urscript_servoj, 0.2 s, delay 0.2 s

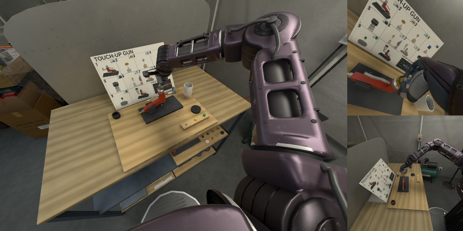R joints 117 30 -126 93 78 -50 68, 599 -111 1027, -1 0 -100, 100 2 -1, 5, tips 15 26 90, 15 50 92, 5 38 53, -9 36 47, -18 35 43. Torso joints 664. Base. Camera 125 -26 1380, 61 -20 -77, -31 -95 0
servoj([2.0491, 0.5285, -2.1996, 1.6164, 1.3596, -0.8729, 1.1897])
rq_move(238)
set_thumb([0.015, 0.026, 0.090])
set_index([0.015, 0.050, 0.092])
set_middle([0.005, 0.038, 0.053])
set_ring([-0.009, 0.036, 0.047])
set_little([-0.018, 0.035, 0.043])
set_torso([0.664])
set_base([0.000, 0.000, 0.0000])

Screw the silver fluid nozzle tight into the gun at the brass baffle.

servoj([2.0424, 0.2348, -2.2747, 1.3893, 1.5397, -1.3529, 1.9736])
rq_move(255)
set_thumb([0.016, 0.033, 0.087])
set_index([0.016, 0.042, 0.088])
set_ring([-0.009, 0.035, 0.048])
set_little([-0.018, 0.034, 0.043])
set_base([0.000, 0.000, -0.0006])
